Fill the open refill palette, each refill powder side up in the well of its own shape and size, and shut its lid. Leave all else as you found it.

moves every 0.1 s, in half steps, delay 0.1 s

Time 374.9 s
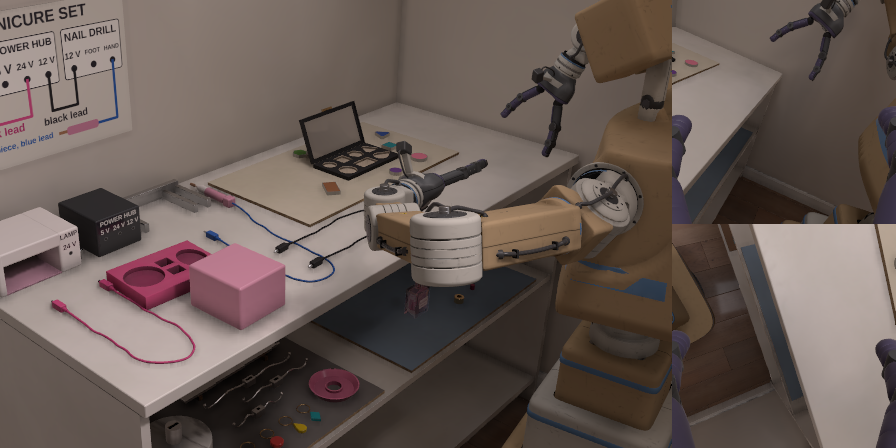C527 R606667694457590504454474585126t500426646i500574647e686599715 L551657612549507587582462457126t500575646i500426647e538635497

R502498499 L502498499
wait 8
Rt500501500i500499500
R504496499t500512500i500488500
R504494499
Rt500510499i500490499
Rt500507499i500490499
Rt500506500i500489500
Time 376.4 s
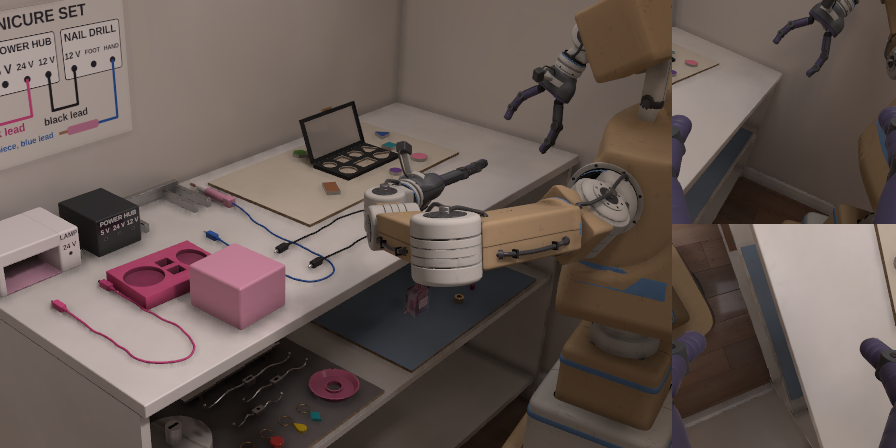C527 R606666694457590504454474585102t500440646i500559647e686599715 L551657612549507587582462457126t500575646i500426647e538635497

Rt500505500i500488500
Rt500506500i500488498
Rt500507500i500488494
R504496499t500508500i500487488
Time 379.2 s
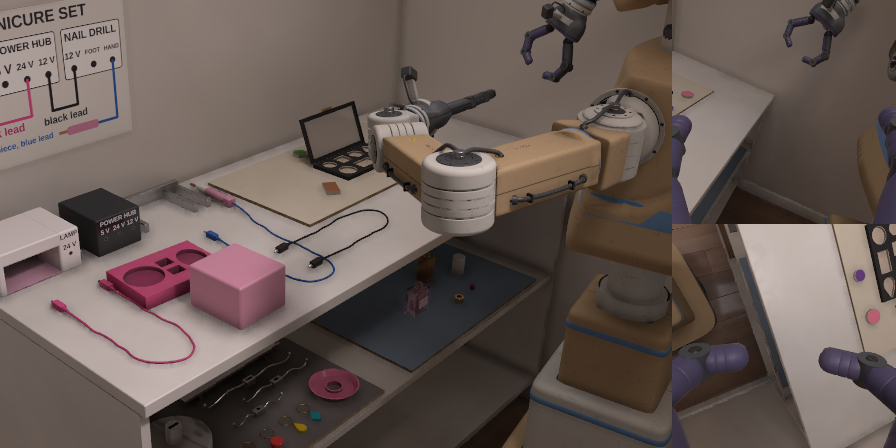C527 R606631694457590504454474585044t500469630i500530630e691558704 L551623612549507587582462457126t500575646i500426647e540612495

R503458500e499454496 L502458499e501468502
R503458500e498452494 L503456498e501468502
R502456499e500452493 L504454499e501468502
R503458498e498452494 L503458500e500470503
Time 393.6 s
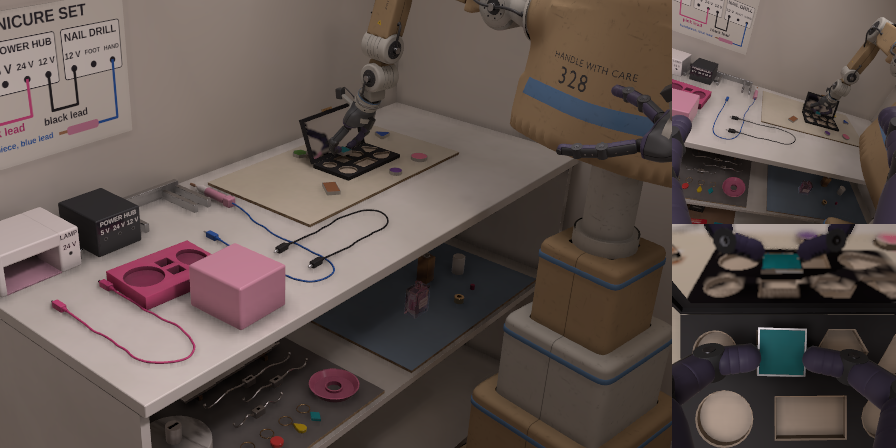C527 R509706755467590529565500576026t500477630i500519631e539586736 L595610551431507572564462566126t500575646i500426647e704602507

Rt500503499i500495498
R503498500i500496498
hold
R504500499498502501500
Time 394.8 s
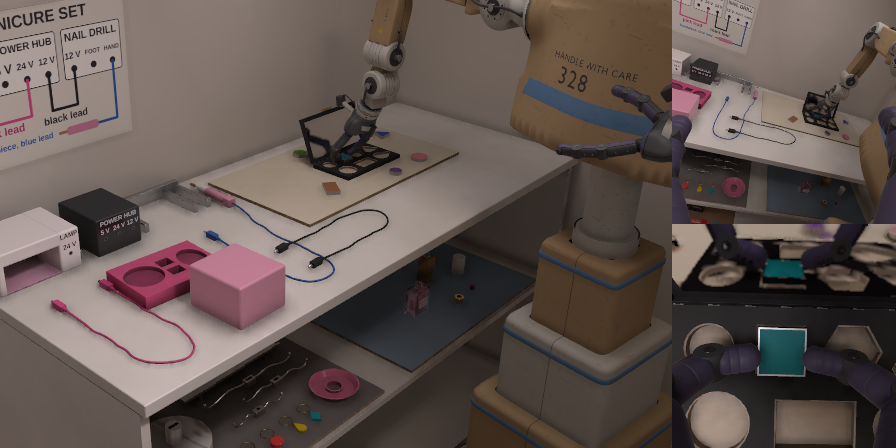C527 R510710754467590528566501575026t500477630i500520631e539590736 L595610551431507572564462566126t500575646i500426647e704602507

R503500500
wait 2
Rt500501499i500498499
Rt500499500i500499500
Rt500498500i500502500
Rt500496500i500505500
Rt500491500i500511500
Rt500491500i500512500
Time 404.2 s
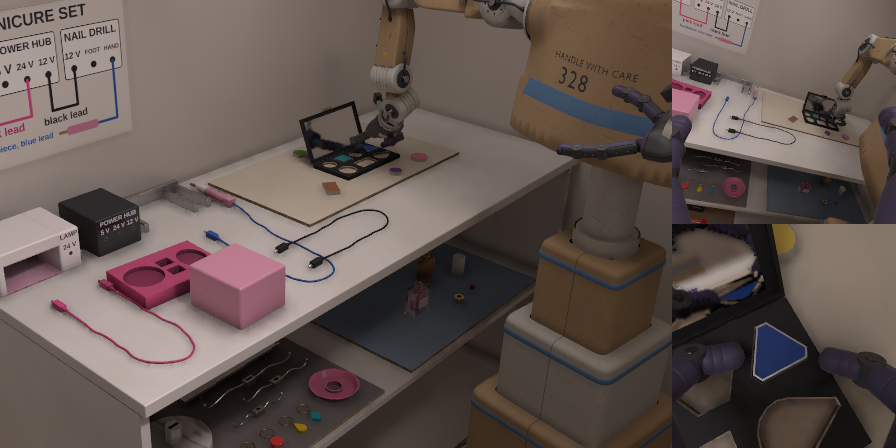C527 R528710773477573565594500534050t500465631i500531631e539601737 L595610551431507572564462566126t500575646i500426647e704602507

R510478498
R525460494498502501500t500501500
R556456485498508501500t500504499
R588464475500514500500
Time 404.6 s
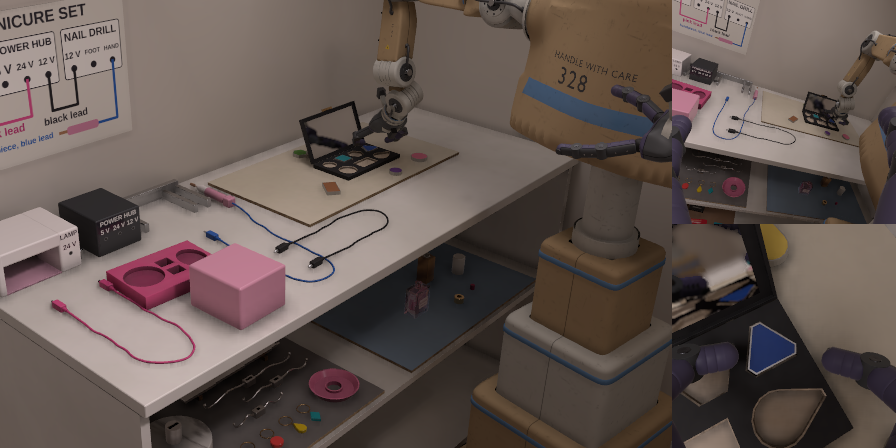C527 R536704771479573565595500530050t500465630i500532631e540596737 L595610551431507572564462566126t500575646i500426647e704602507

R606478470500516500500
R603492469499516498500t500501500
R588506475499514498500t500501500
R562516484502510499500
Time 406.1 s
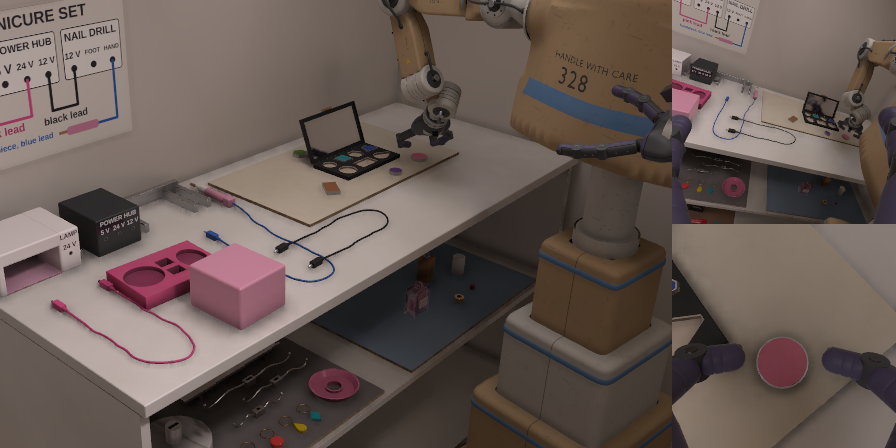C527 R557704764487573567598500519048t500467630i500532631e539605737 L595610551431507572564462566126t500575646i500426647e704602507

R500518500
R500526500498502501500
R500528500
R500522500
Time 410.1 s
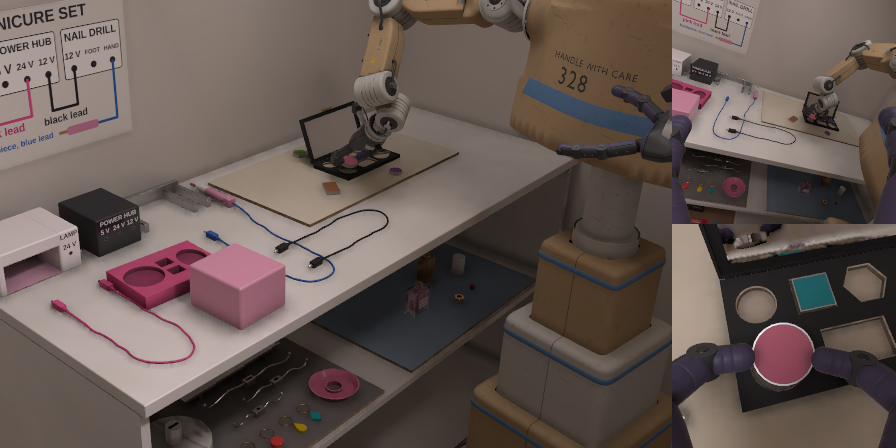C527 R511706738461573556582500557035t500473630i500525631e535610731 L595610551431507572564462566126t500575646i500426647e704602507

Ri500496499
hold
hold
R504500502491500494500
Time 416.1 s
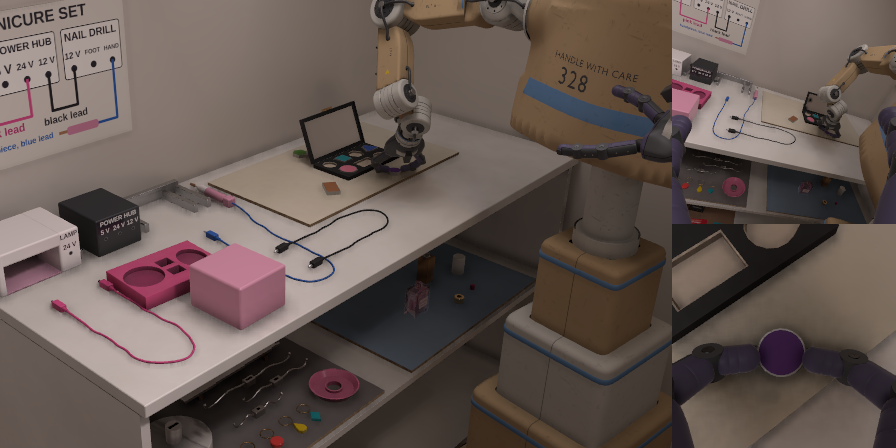C527 R541712740488581558598500519026t500477630i500519631e536614731 L595610551431507572564462566126t500575646i500426647e704602507

R501488502
R500482500
R491472501500498500500t500503499i500496498
R476464504500496500500t500502499
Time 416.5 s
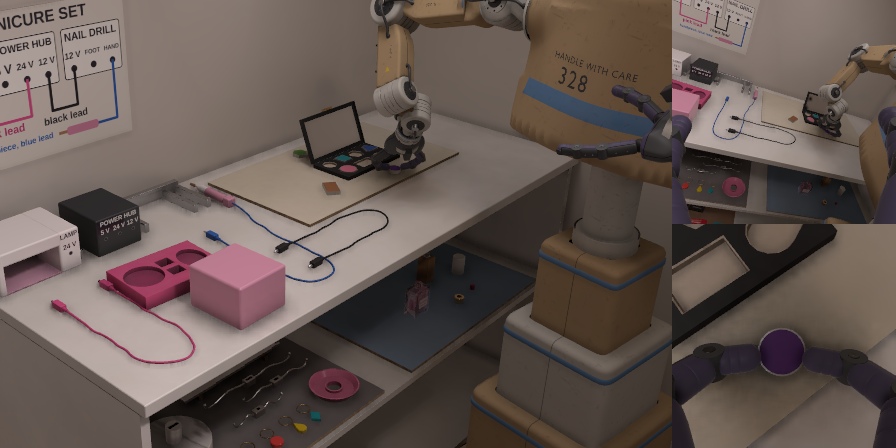C527 R540709740488581558598500519025t500477630i500519631e536611732 L595610551431507572564462566126t500575646i500426647e704602507

R447466508500486500500
R418474511498476501500
R401484516498470501500
R394492516498468501500
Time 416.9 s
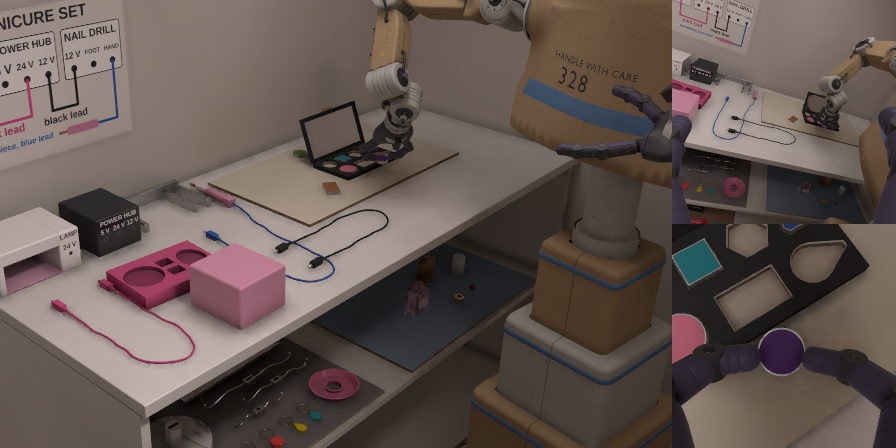C527 R527704742482581556595500531025t500477630i500519631e537602734 L595610551431507572564462566126t500575646i500426647e704602507

R394498513498466501500t500503499
R402502513498466501500i500495498
R422508511498474501500t500504499
R446514506498482501500i500494497
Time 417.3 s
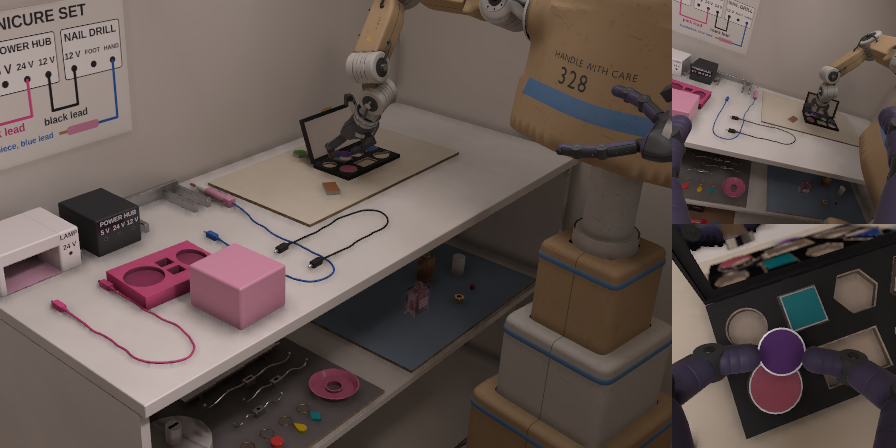C527 R506704744470581550586500551025t500477630i500519631e537598735 L595610551431507572564462566126t500575646i500426647e704602507

R471510503498488501500t500504498
R491502501
Ri500495498
Rt500502499i500496499
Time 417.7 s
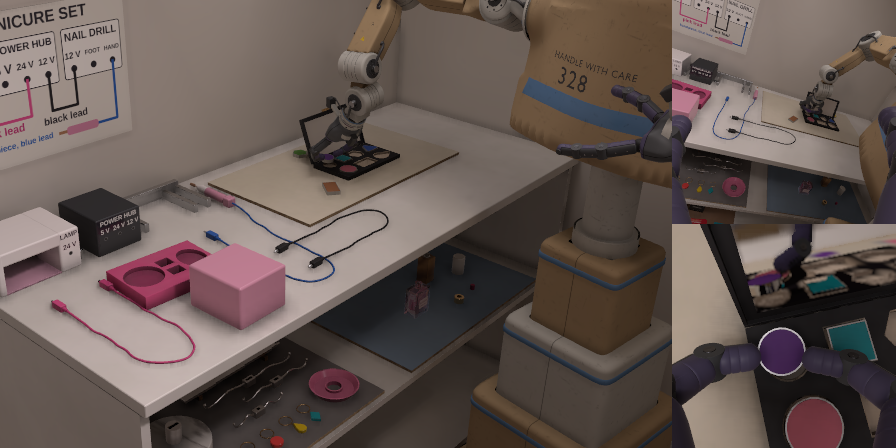C527 R500706745467582548582500557025t500477631i500519631e537599735 L595610551431507572564462566126t500575646i500426647e704602507

hold
Ri500496498
R504498499t500503499
hold
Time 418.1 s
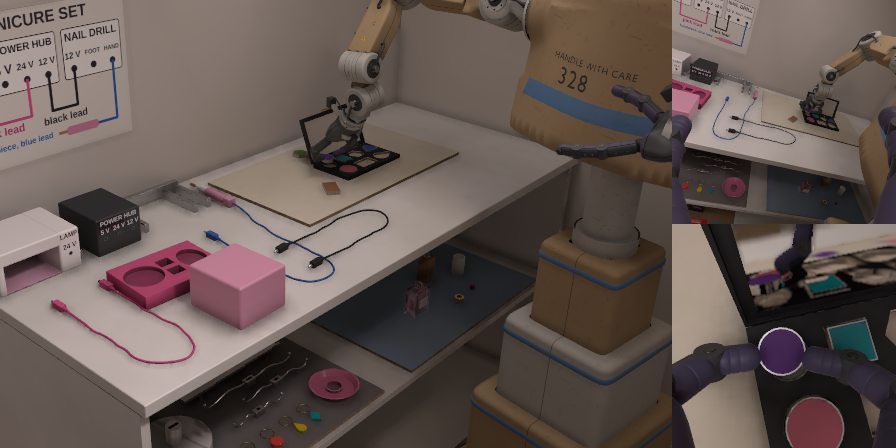C527 R500706745467582547582500557025t500477631i500519631e537599735 L595610551431507572564462566126t500575646i500426647e704602507

R504496499
hold
hold
hold
R506500501496500498500
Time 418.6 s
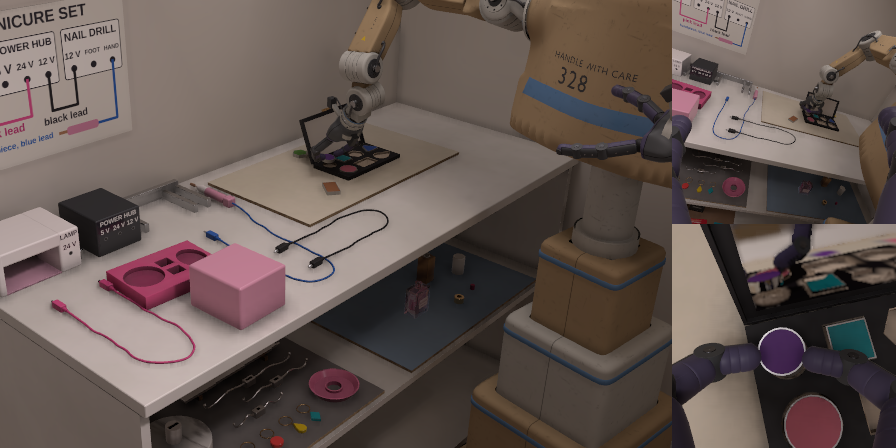C527 R500706745467582548582500557025t500477631i500519631e537599735 L595610551431507572564462566126t500575646i500426647e704602507

R506502501492500496500
R507504503491500494500
R507506503491500494500
R506508501494500495500
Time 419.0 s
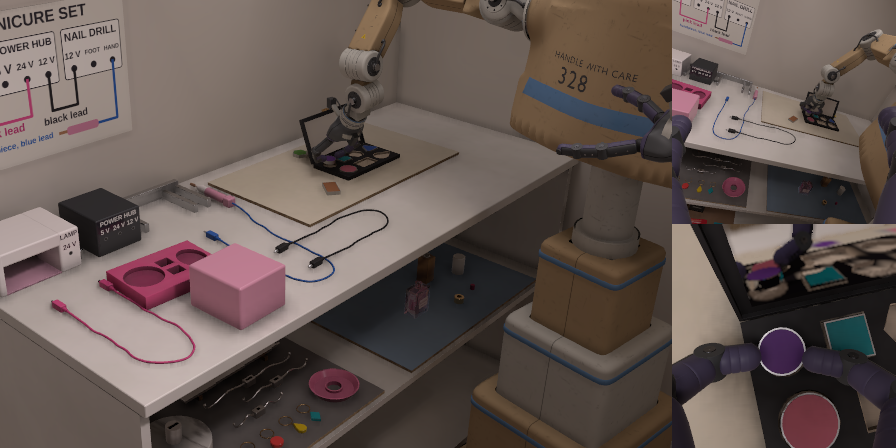C527 R501708745470585543582500557025t500477631i500519631e538597736 L595610551431507572564462566126t500575646i500426647e704602507

R504508499
R502510499
R502508499
R503504500
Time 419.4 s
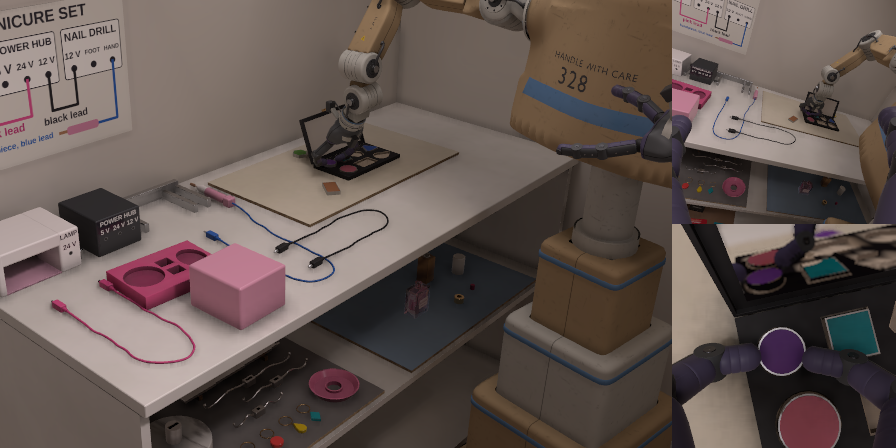C527 R502710745471586542582500557025t500477631i500519631e538599735 L595610551431507572564462566126t500575646i500426647e704602507

hold
R503498500
hold
Rt500502499i500497499
Rt500501500i500499500
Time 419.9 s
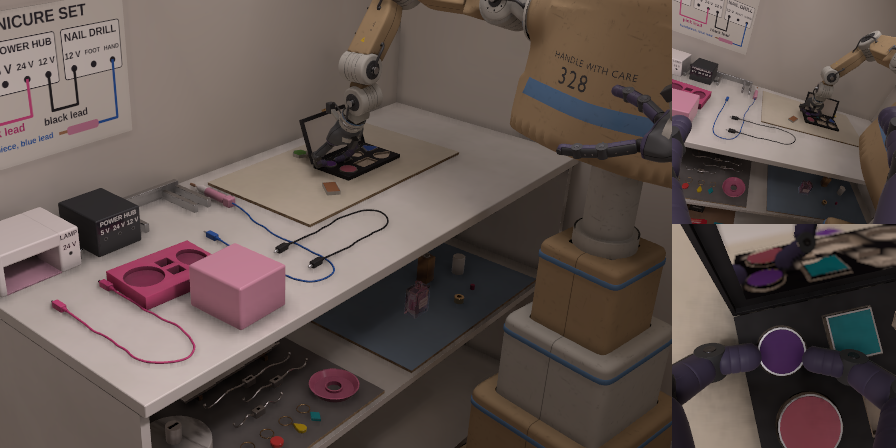C527 R502710745471586542582500557025t500477631i500519631e538599735 L595610551431507572564462566126t500575646i500426647e704602507

Rt500499500i500501500
Rt500496500i500503500
Rt500494501i500506500
Rt500493501i500507500
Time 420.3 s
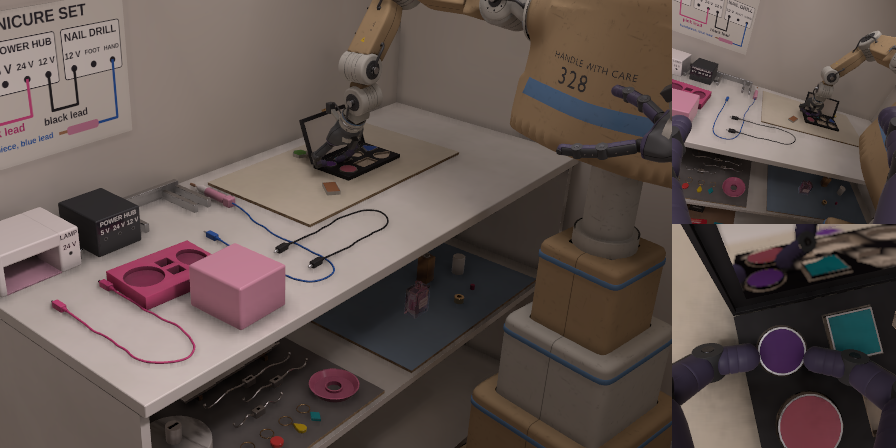C527 R502711745471586542582500557030t500475630i500522631e538599735 L595610551431507572564462566126t500575646i500426647e704602507

hold
Rt500496500
Ri500501500
hold
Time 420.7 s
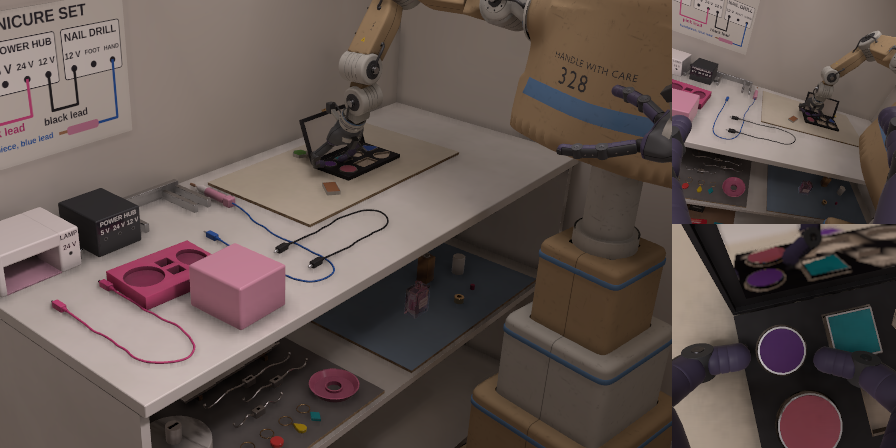C527 R502710745471586542582500557040t500470630i500527631e538599735 L595610551431507572564462566126t500575646i500426647e704602507

R503494500
R507480503t500501500
R515466504501498502500t500503500
R540460508503488505500
R566464514506478505500t500502500
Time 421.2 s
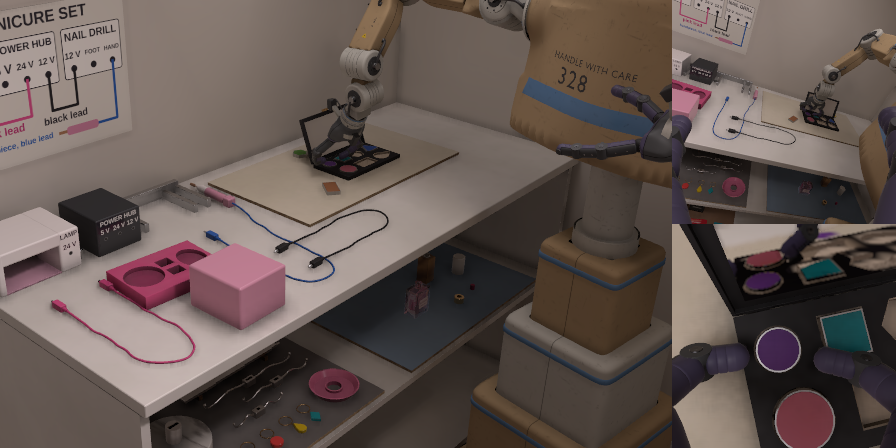C527 R503706745470586542581500558039t500471630i500527631e539593737 L595610551431507572564462566126t500575646i500426647e704602507

R586478518507472507500
R585494516507472507500
R570504517505478507500
R548512513503484505500
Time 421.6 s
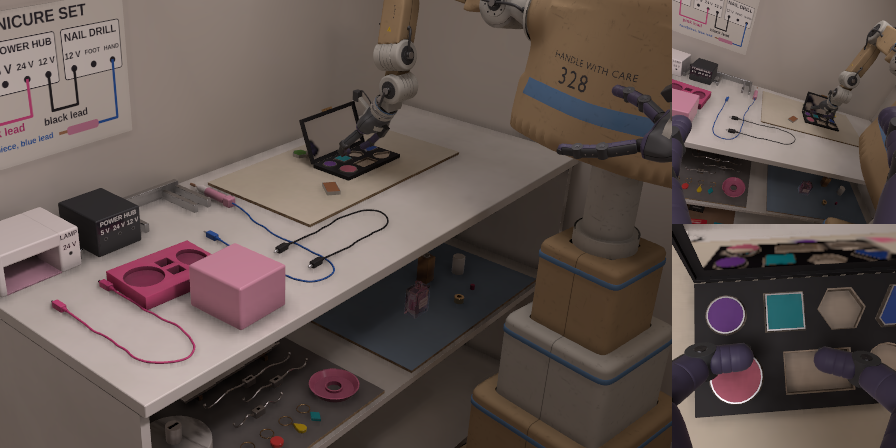C527 R519703748459582540569500572038t500473630i500527631e541589737 L596610551431507572564462566126t500575646i500426647e704602507

R526510509
hold
hold
hold
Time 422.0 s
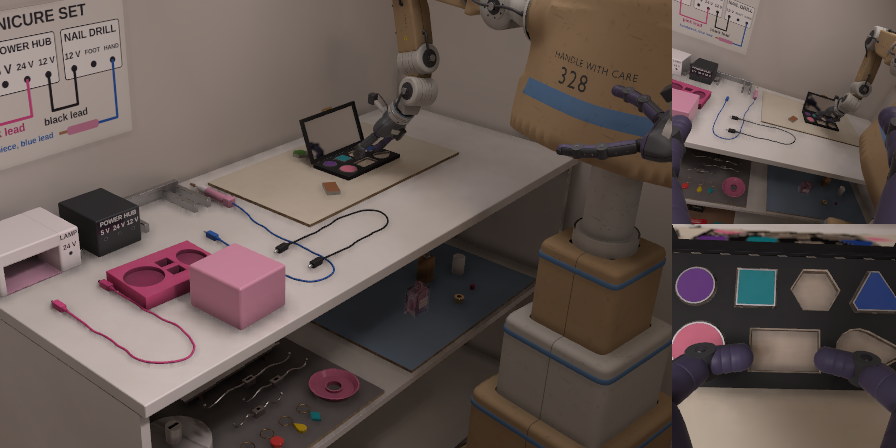C527 R524705750455581539566500576038t500473630i500527631e540592738 L595610551431507572564462566126t500575646i500426647e704602507

hold
R502502499500498500500t500506500i500494500
R502506499t500512500i500488500
R503510500
R503512500t500500499i500496498
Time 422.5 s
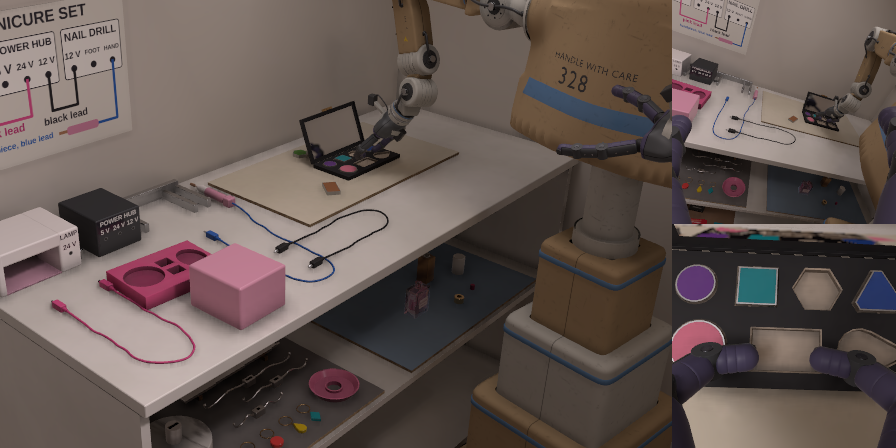C527 R524707750455581538565500576018t500483630i500518631e540593738 L595610551431507572564462566126t500575646i500426647e704602507

R503514500t500505495i500487492
R502514499500498500500t500499500i500498500
R502514499t500502501
R501512502t500501501i500498501
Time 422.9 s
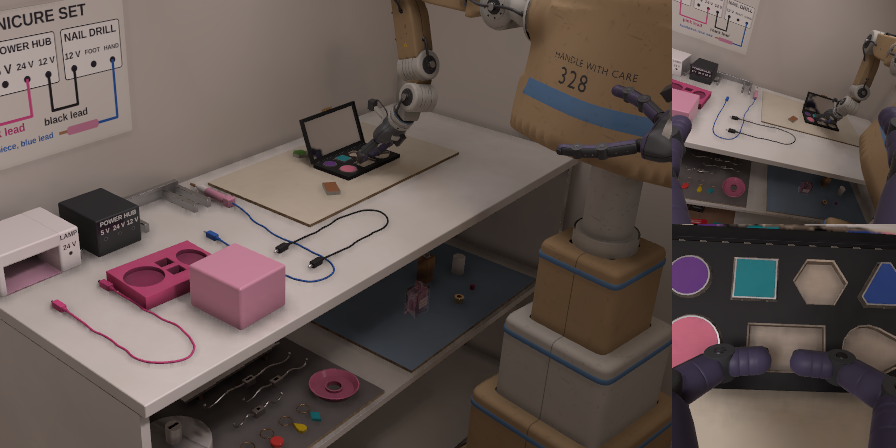C527 R524710749455581538564500577011t500484629i500511628e540597738 L595610551431507572564462566126t500575646i500426647e704602507

R503508500t500510495i500486492
R504504499t500501501i500502501
R505500497t500498502
R507498493
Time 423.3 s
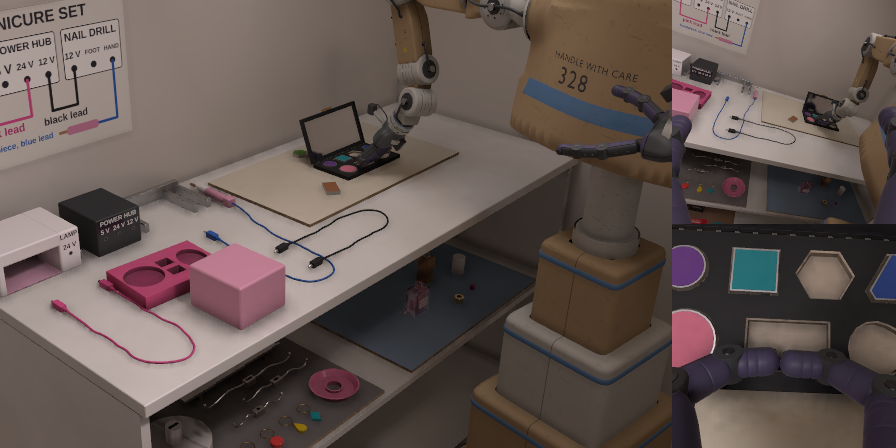C527 R524712749455581538564500577003t500488628i500508627e540598738 L595610551431507572564462566126t500575646i500426647e704602507

R511498485
R516498477
R521498471
R521498471t500499501
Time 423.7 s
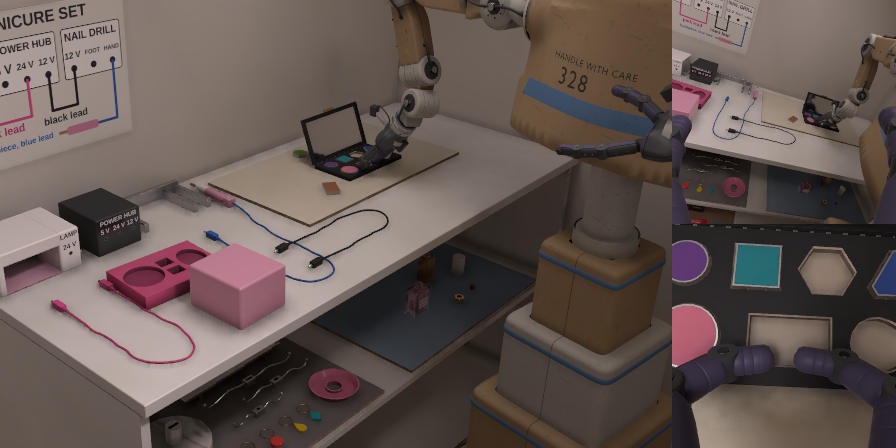C527 R526711746455581538564500577012t500486630i500514630e540600738 L595610551431507572564462566126t500575646i500426647e704602507

R521500471
R519500475
R515498480
R512498486t500499501
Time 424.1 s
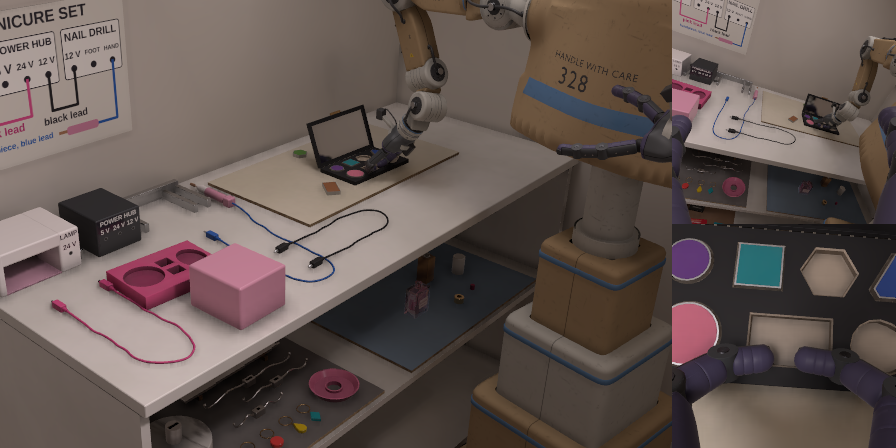C527 R529711741455581538564500577012t500485630i500514630e540602737 L595610551431507572564462566126t500575646i500426647e704602507

R507496495
R503490500
R501482502t500499500
R501474502
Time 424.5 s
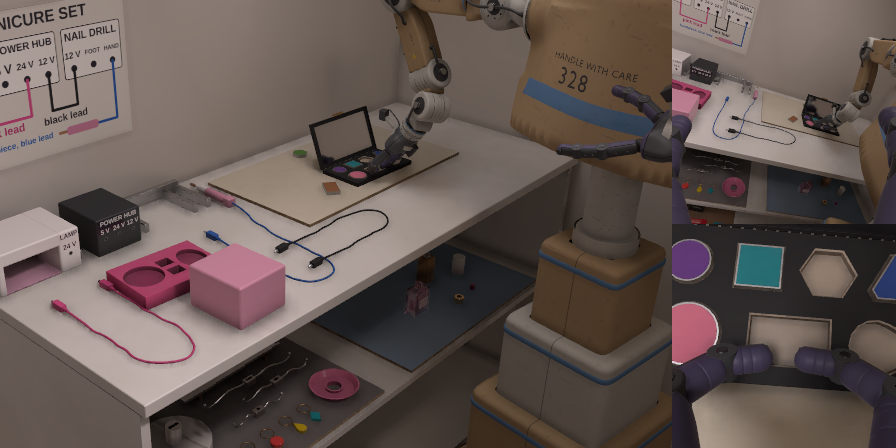C527 R530710740455581538564500577013t500485631i500514630e540601737 L595610551431507572564462566126t500575646i500426647e704602507

R501480502t500500499
hold
Rt500501500
hold
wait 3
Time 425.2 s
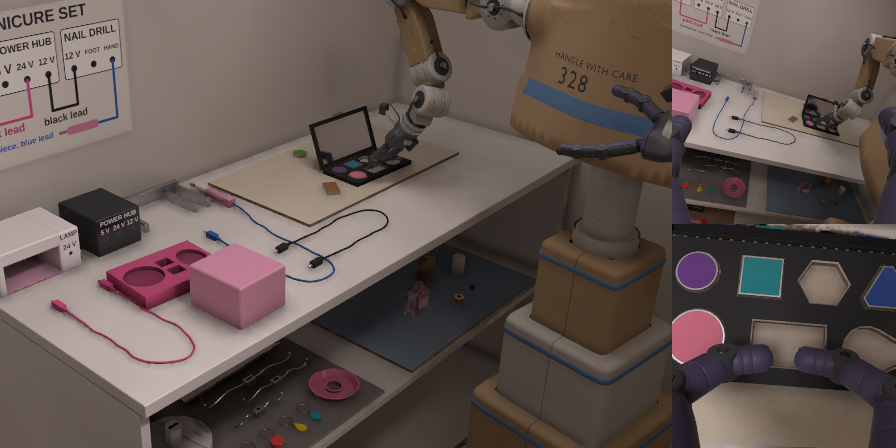C527 R530708740455581538564500577013t500485630i500514630e540599738 L595610551431507572564462566126t500575646i500426647e704602507

R501498502
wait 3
R501474502t500488501i500512500
R500448507t500484501i500516500
R496424522498502501500e512412504
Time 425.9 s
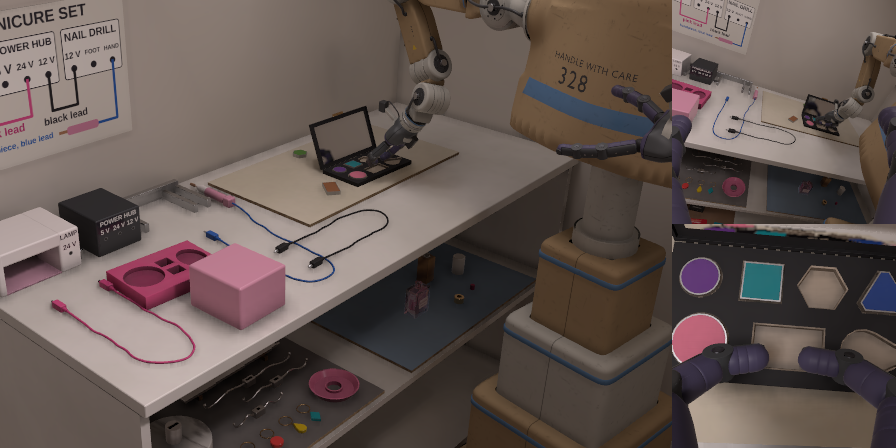C527 R530703740455581538564500577031t500475631i500523631e540594738 L595610551431507572564462566126t500575646i500426647e704602507

R490414539496504498500
R484418558494508495500
R478424574491510491500
R474438589489512488500t500500499
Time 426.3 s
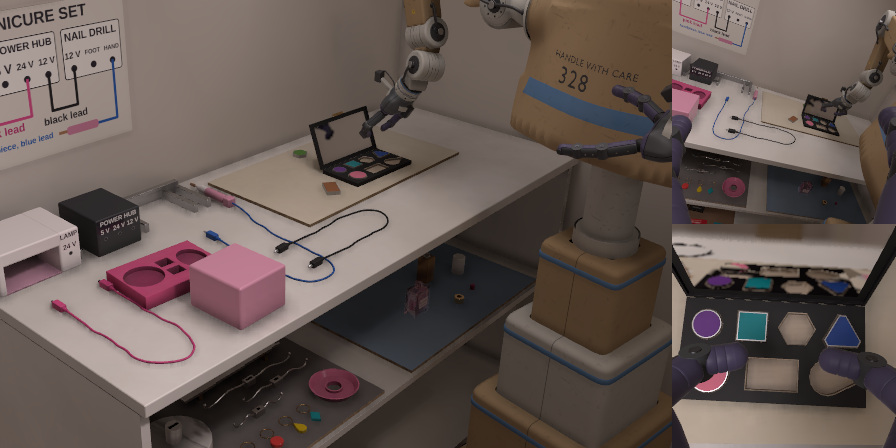C527 R525685753460584536568501573045t500469631i500530631e545571735 L595610551431507572564462566126t500575646i500426647e704602507

R472454596488514486500
R469470602488516486500
R468484603486516488500
R470500604486516488500
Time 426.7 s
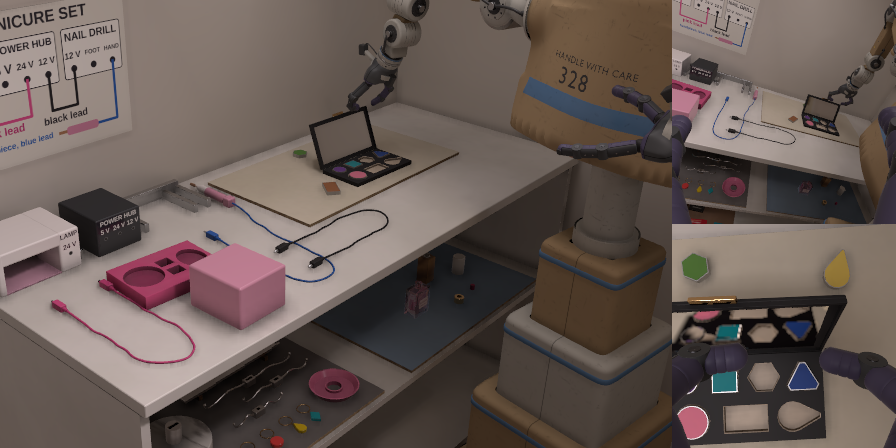C527 R520681771471590533575501566044t500469630i500530631e546564733 L595610551431507572564462566126t500575646i500426647e704602507

R472516603484516487500
R476534595485516489500
R483552588486516490500
R497570568489514491500
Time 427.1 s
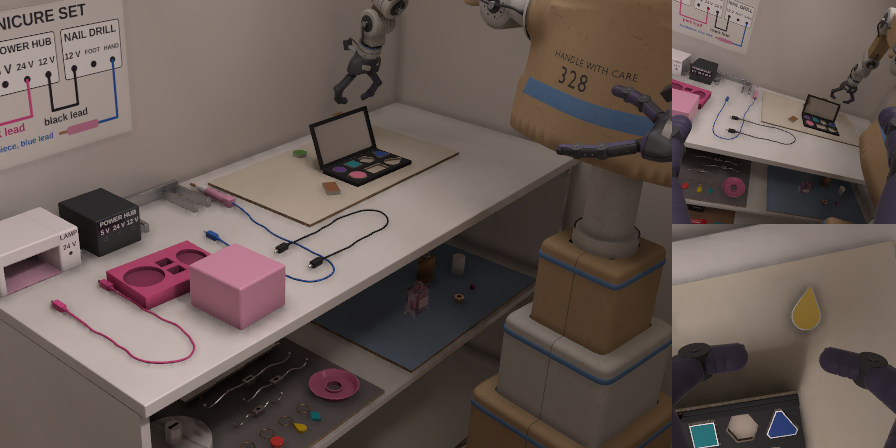C527 R515688791482595525583501556045t500469630i500530631e544580738 L595610551431507572564462566126t500575646i500426647e704602507

R505582545491510494500
R511576516495504496500
R515560494
R514534492
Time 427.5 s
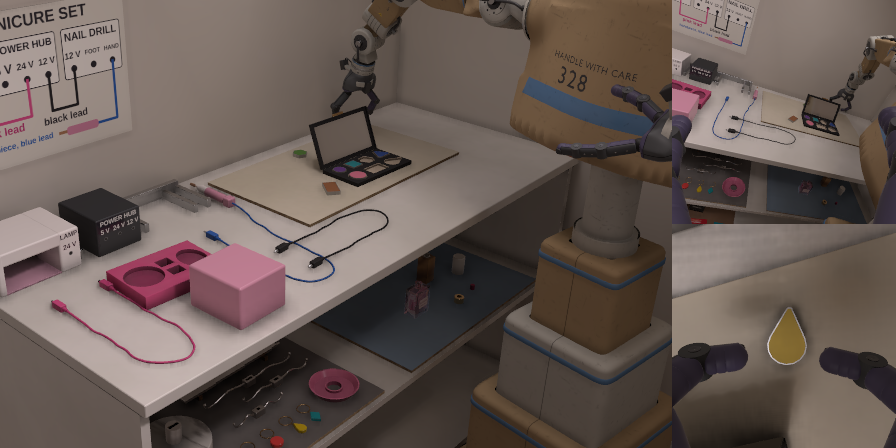C527 R517704796487597520585500553045t500469630i500530631e542600739 L595610551431507572564462566126t500575646i500426647e704602507

hold
hold
hold
R502508499500502500500
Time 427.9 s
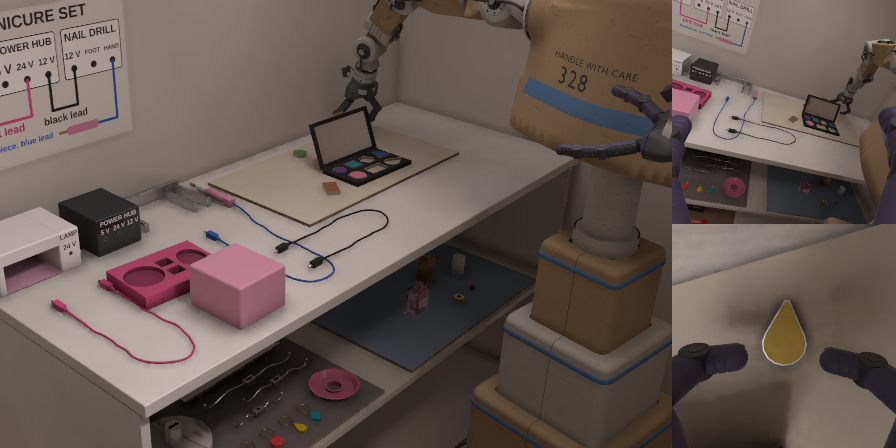C527 R517705796487597521585500553045t500469630i500530631e542602739 L595610551431507572564462566126t500575646i500426647e704602507

R502518499500504500500
R502526499
R503526500500502500500e506536498
R503522500e510528503
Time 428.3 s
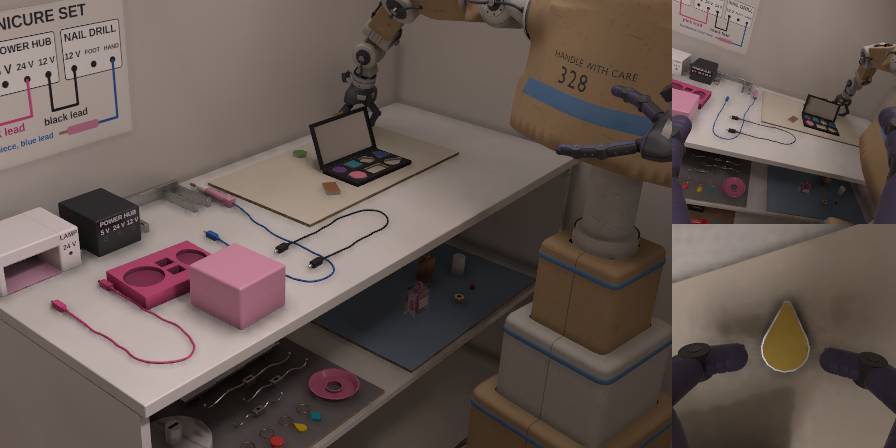C527 R517710796488597521586500551045t500469630i500530631e543609738 L595610551431507572564462566126t500575646i500426647e704602507

R504514502
hold
R502500499
hold
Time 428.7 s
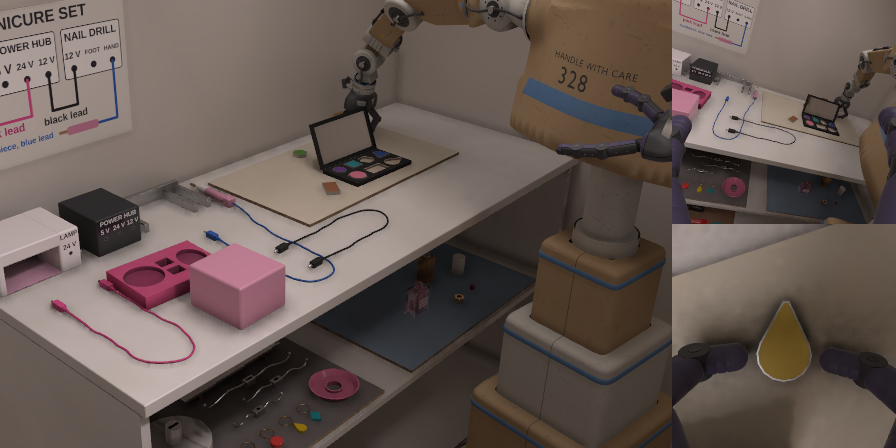C527 R517713796488597521586500551045t500469630i500530631e544611739 L595610551431507572564462566126t500575646i500426647e704602507

hold
Rt500507500i500495500
hold
Ri500495500
Rt500503500i500495500
Ri500495500
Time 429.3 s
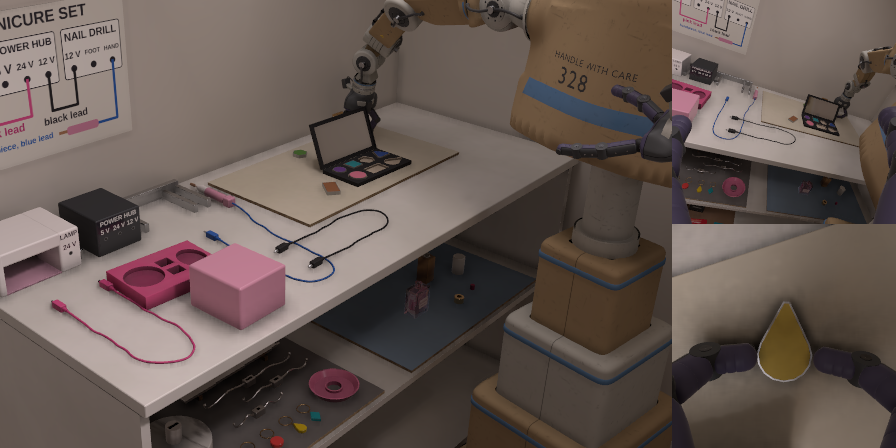C527 R517713796488597521586500551032t500476630i500524631e544611739 L595610551431507572564462566126t500575646i500426647e704602507

Rt500497500i500499500
Rt500499499i500497499
Rt500501498i500496498
Rt500504499i500494498
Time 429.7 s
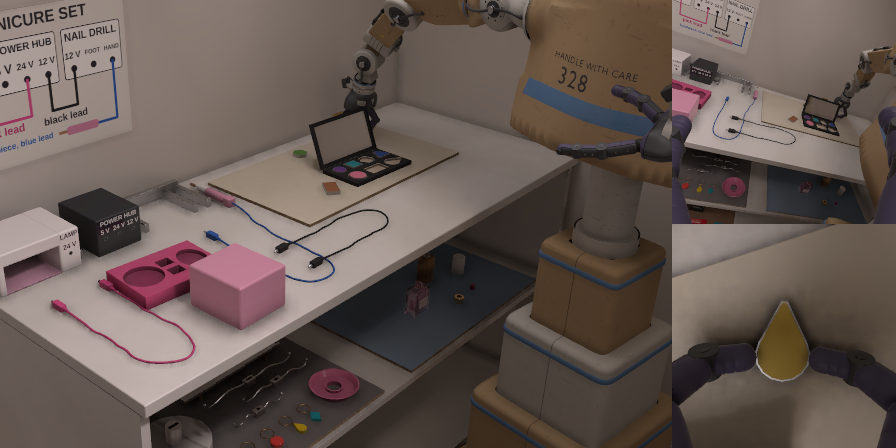C527 R517712796488597521586500551030t500475629i500522630e544611739 L595610551431507572564462566126t500575646i500426647e704602507

hold
R502496499
R503494500t500503499
R503490500
R503484500i500495498
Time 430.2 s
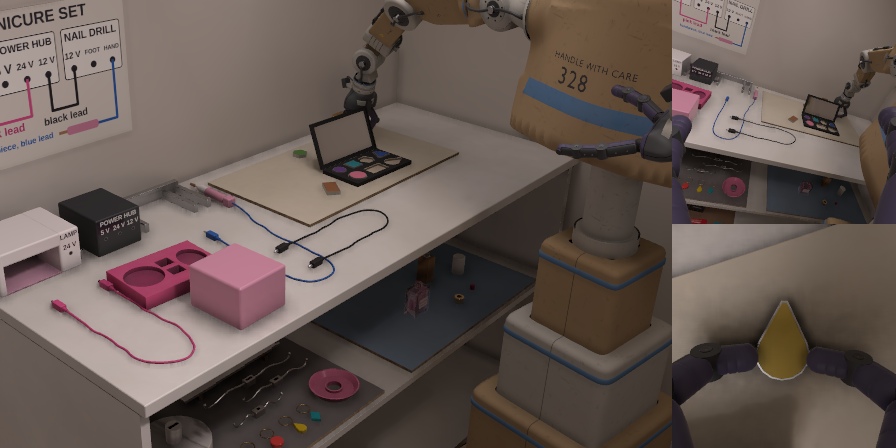C527 R517712796488597521586500551029t500476630i500522630e543610739 L595610551431507572564462566126t500575646i500426647e704602507

R503478500
R503472500
R507462503498504501500
R516454506498512501500
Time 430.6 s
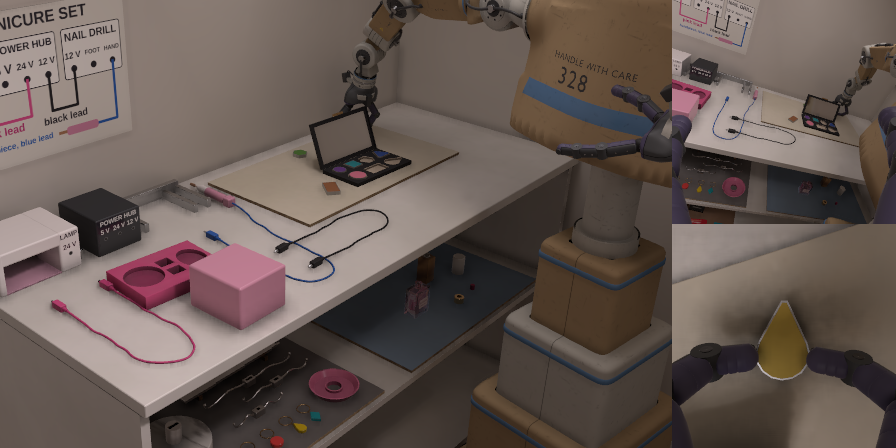C527 R517707796488597521587500550029t500476630i500522630e542604739 L595610551431507572564462566126t500575646i500426647e704602507

R527452508500528500500
R536460506500550500500
R543466502500564500500
R544474493499570498500
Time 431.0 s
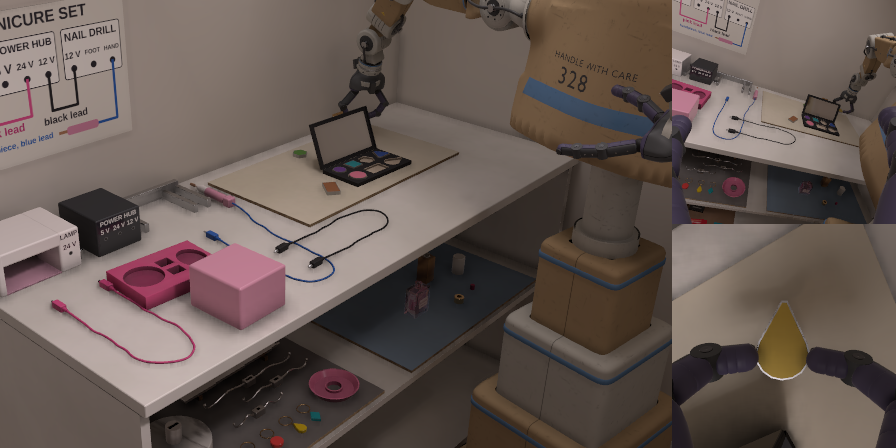C527 R525698797496597524599501514029t500476630i500522630e542594739 L595610551431507572564462566126t500575646i500426647e704602507

R544480486499570498500
R544484479499570498500
R544486469500570500500
R545490459500568500500
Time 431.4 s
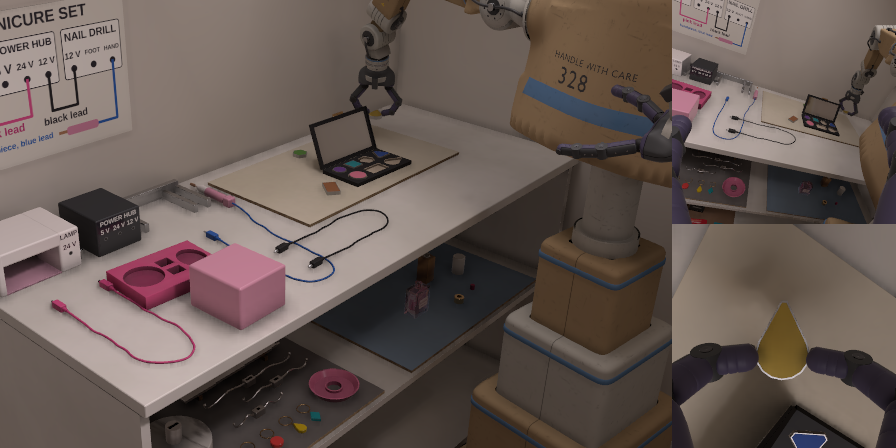C527 R533696793506597523596501471029t500476630i500522630e542586738 L595610551431507572564462566126t500575646i500426647e704602507

R546494443499566498500
R546498423499560498500
R542504407499542498500e510462498
R532512392499522498500
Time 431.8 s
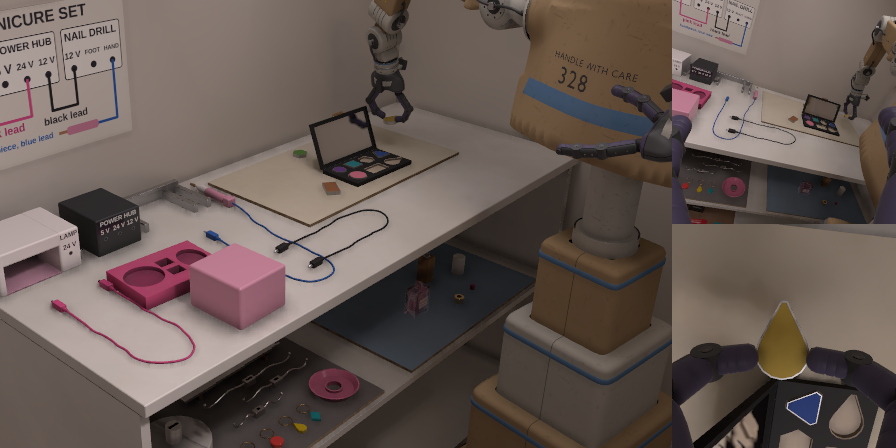C527 R542696778515597519576501435029t500476630i500522630e543578737 L595610551431507572564462566126t500575646i500426647e704602507

R513520393
R495530396t500504498
R484538411
R481542438
